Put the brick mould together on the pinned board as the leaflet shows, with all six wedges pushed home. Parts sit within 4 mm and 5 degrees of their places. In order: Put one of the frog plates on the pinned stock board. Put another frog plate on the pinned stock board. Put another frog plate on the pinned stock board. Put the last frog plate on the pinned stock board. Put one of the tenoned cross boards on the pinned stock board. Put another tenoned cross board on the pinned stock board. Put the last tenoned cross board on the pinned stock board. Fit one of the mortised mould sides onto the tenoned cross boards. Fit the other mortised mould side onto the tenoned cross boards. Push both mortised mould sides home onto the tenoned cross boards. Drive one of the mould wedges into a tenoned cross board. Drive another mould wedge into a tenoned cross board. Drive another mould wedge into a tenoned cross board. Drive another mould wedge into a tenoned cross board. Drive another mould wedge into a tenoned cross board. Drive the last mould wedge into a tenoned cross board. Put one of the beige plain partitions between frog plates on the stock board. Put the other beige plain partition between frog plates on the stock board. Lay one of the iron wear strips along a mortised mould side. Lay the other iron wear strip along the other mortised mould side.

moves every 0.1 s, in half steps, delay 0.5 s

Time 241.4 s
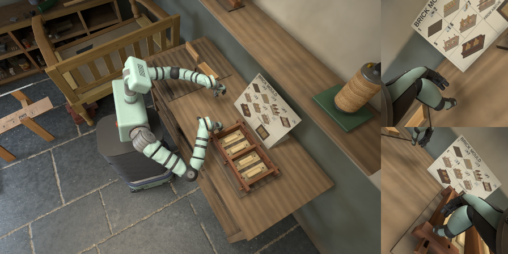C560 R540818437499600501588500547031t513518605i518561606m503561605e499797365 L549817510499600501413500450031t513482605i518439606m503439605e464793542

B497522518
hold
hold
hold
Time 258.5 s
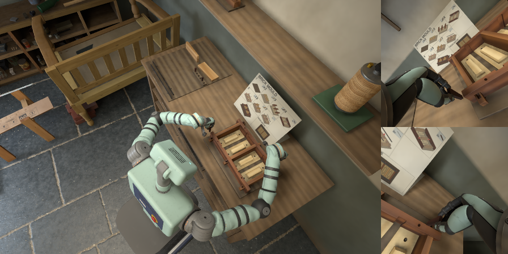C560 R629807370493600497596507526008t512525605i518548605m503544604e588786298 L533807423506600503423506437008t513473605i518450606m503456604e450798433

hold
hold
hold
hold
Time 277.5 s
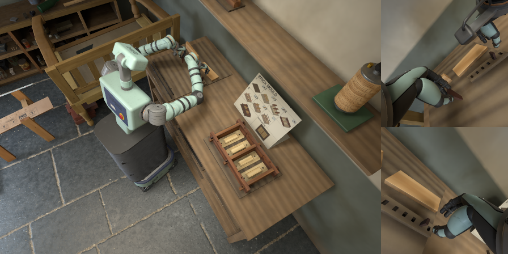C560 R525821551500600499596501528031t512517604i518561606m503561605e510790471 L485806579501600500417500444007t511473605i519451607m503456604e400795575

hold
hold
hold
hold
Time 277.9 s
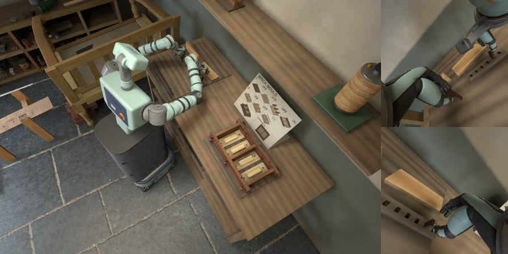C560 R525823551500600500596500528031t512517604i518561606m503561605e509792471 L486806578500600500418500443007t511473605i519451607m503456604e400795575

hold
R501496496 L501496497
hold
Lt503492498i499509497
R499498496
hold
R499500496
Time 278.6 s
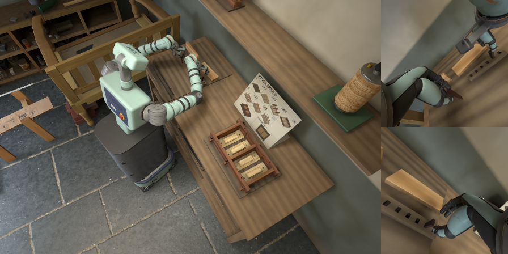C560 R525823551500600500596500528031t512517604i518561606m503561605e509792471 L486806579500600500418500443007t511473605i519451607m503456604e401795575

R499514496
R499530498
R499532498
R499526496
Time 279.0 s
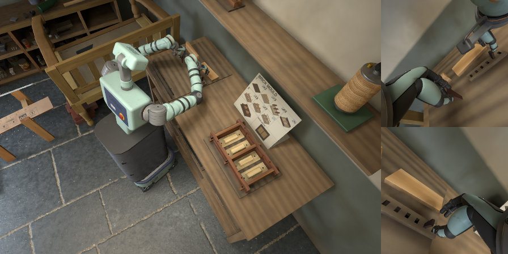C560 R525823551500600500596500528031t512517604i518561606m503561605e510792470 L486806579500600500418500443007t512473605i519451607m503456604e401795575

R499514496
hold
hold
hold
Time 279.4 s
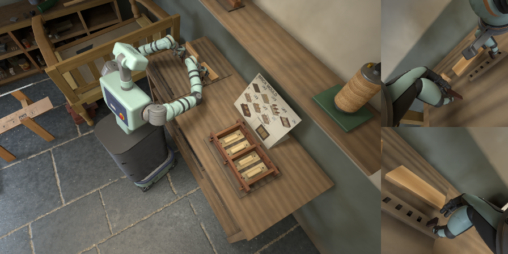C560 R525829551500600500596500528031t512517604i518561606m503561605e509794470 L486806579500600500418500443007t512473605i519451607m503456604e401795575

Rt500505501i499493500m500495500
Rt500505501
Rt500505500i500493500m500495500
Rt500506500i500493500m500494500
Rt500506500i500493500m500494500
Rt500505500i500493500m500494500
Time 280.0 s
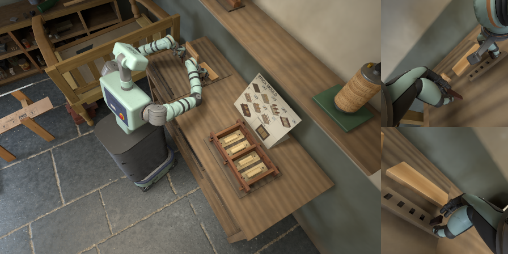C560 R525831551500600500596500528031t512517604i518561606m503561605e509795470 L486806579500600500418500443007t512473605i519451607m503456604e401795575

Rt500504499i500494499m500494499
Rt500501499i500498499m500494500
Rm500495500
Rm500495500
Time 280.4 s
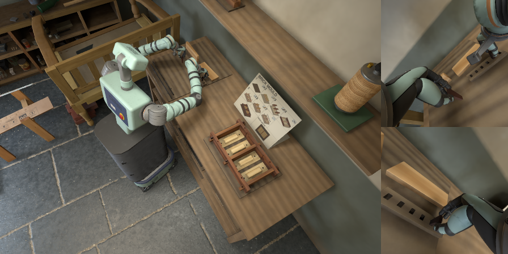C560 R525831551500600500596500528017t512523605i518552606m503554606e509795470 L486806579500600500418500443007t512473605i519451607m503456604e401795575

Rt501503499i500496499m500500499
Rt501507498i500494498m500499499
Rt501509498i499492498
hold
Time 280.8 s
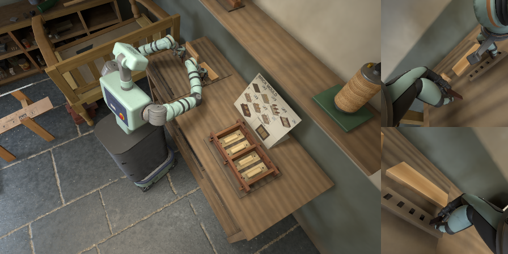C560 R525831551500600500596500528011t512524605i518549606m503547605e509795470 L486806579500600500418500443007t512473605i519451607m503456604e401795575

hold
hold
hold
R499464496 L494498506500486500500
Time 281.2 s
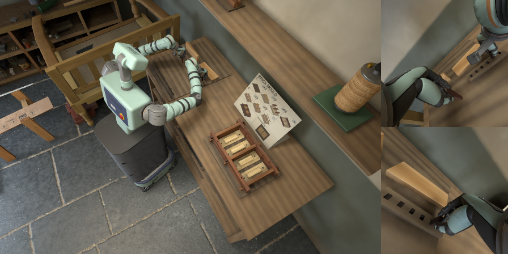C560 R525831551500600500596500528009t512525604i518549606m503545605e509795470 L486806579500600500418500443007t512473605i519451607m503456604e401795575

R499428496 L491498516498472501500
R496400495502496499500 L487498524497462503500
R492390490502490499500 L483498531497454503500
R480420473501468497500 L484498533499450503500
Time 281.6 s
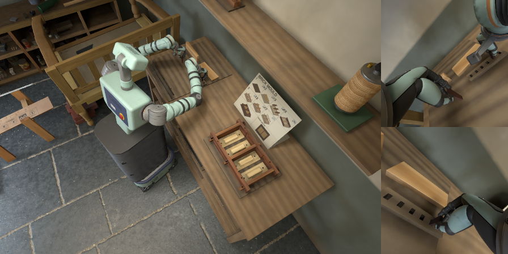C560 R525831551500600500596500528008t512526604i517549606m503544604e509795470 L486806579500600500418500443007t512473605i519451607m503456604e401795575

R466460459503448497500 L484500533497450503500
R464484451503440497500 L485500531497450503500
R464494451503438497500 L487500530499452503500
R466498457504444499500 L488498526499460503500
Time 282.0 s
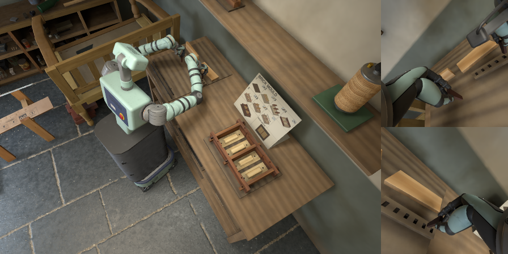C560 R525815551500600501595500530008t512526604i517549606m503544604e511788470 L484806583499600498433497426007t512473605i519451607m503456604e401792575

R470500464502452499500 L486498522499466503500
R475500471502462499500 L489498517499472503500
R482498479502472499500 L491498512498480501500
R492498488500484500500 L496498506500490500500
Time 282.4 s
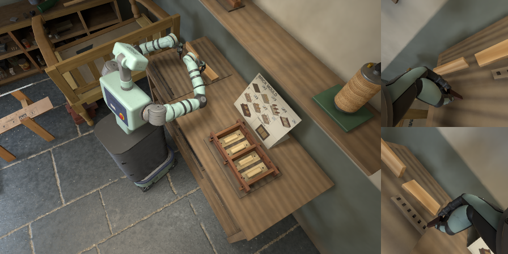C560 R518807543503600504577496564008t512526604i517549606m503544604e519792457 L480807591498600495465494406007t512473605i519451607m503456604e404789575

R496498495
hold
R497498499 L497496497
hold
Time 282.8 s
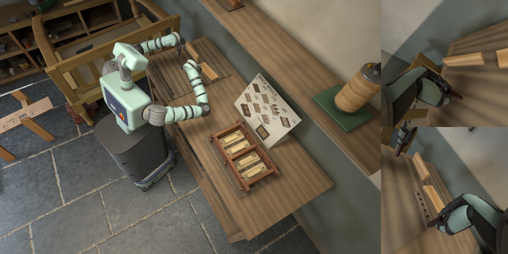C560 R513807536502600507552493585008t512526604i517549606m503544604e521796448 L478807596498600493489492401007t512473605i519451607m503456604e406786575

hold
hold
hold
hold
hold
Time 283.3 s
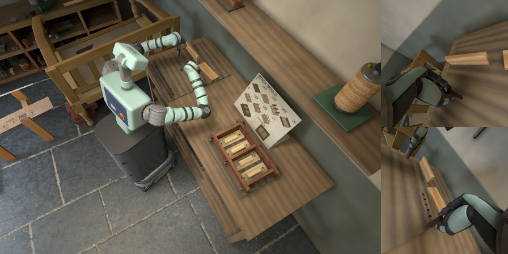C560 R512807535502600507548493587008t512526604i517549606m503544604e521796447 L478808596498600493492493401007t512473605i519451607m503456604e406786575

R497498499
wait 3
B500497496
B498487485
B495473470
Rt502506499i500492497 B493460455
B491450444
R505496490 B490444437
B489442434
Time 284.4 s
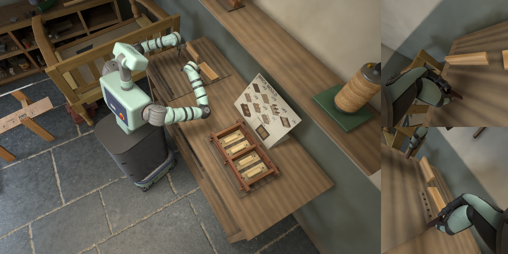C560 R513807534502600506549494587008t512526604i517549606m503544604e523796443 L480808595498600493491492401007t512473605i519451607m503456604e410786573

B489443435
B490449441
B492458451
B494469464
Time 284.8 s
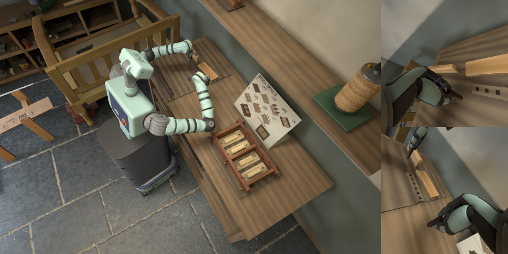C560 R535808499503600506561493579008t512525605i518548606m503544604e531796405 L511808565497600493476493403007t512473605i519451607m503456604e440786552

B497482479
B500491490
L495500510 B503489487
B506477473
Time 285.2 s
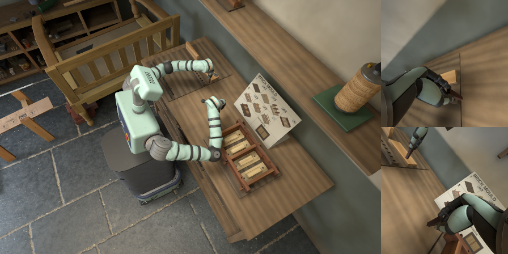C560 R554807451504600506575493566008t512525605i518548606m503544604e532796363 L542807520495600494458493409007t512473605i519451607m503456604e469786523

B509462458
B511451447
B512445439
B512442436
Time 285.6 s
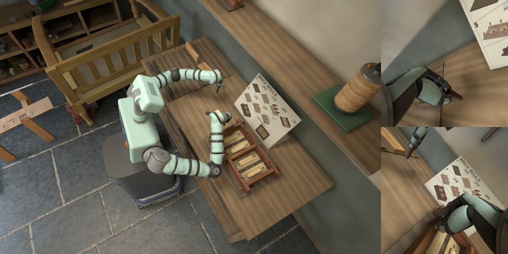C560 R557807437505600505579493561008t512525605i518548606m503544604e532796351 L550807506495600494453493412007t512473605i519451607m503456604e477786514

B512443437
B511448441
B509456450
Rt503508498 B508467462
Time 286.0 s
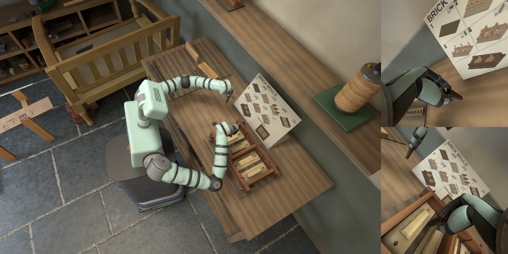C560 R571808401505600505587494550008t512525605i518548606m503544604e532796316 L574808471494600495441493419007t512473605i519451607m503456604e505786486

B505480477
hold
hold
hold
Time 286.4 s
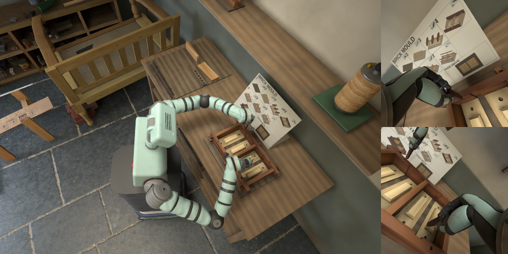C560 R580807352506600504594493533008t512525605i518548606m503544604e527796277 L595807420493600496427493432007t512473605i519451607m503456604e529786450

hold
hold
hold
hold
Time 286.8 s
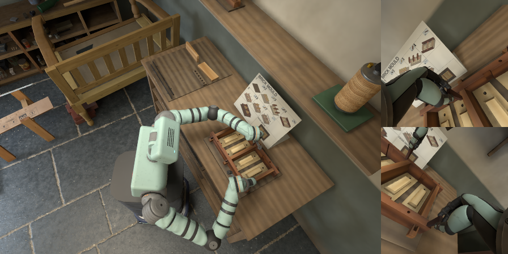C560 R580807336506600504596493527008t512525605i518548606m503544604e525796269 L600807404493600497423493436007t512473605i519451607m503456604e534786442

hold
R488506502500506500500 L520502510499496498500
R482516498500510500500 L546510516501490496500
R485524495501508502500 L554516515501490496500
